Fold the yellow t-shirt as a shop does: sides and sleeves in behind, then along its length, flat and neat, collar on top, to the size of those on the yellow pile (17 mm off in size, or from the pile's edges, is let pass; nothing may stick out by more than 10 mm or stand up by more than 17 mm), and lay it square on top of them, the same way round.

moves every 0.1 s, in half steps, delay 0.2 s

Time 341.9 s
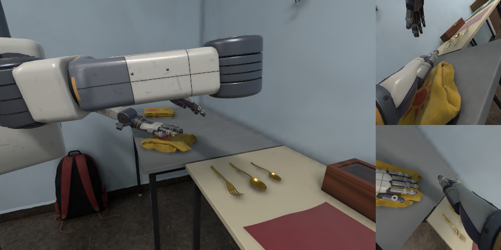C518 R494558418500600500578500563029t556604575i526641600m504653602r483642600l461620589e521507332 L475594446547587485418550529028t556396574i526359600m504347602r482355598l460377585e358543486

L506516499500500503500
L503518500
L500518500
L500518500
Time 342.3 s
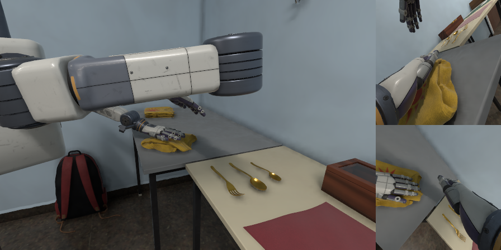C518 R494558418500600500578500563029t556604575i526641600m504653602r483642600l461620589e520506332 L476598446545588485417548529028t556396574i526359600m504347602r482355598l460377585e360544485

L500516500
L500514500
L500512500
L500512500
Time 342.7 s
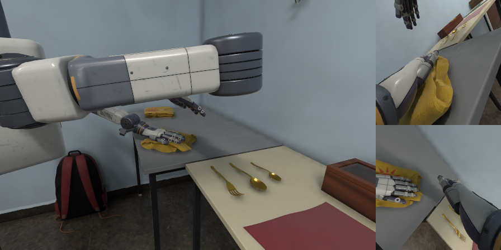C518 R494558418500600500578500563029t556604575i526641600m504653602r483642600l461620589e520506332 L476601446545588485417548529028t556396574i526359600m504347602r482355598l460377585e361545485

L500512500
L500510500
L500510500
L500510500
